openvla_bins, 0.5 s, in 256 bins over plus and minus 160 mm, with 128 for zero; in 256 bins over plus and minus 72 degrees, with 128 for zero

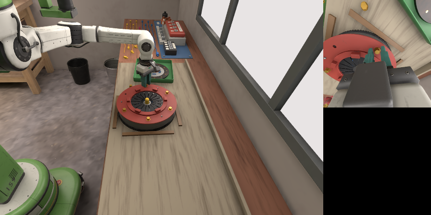R -85 -132 994, -6 73 68, 62 -51 60, 23. Base. Camera 696, 6 -73 -68

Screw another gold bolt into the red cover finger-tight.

128 128 128 128 128 128 22 128 128 128
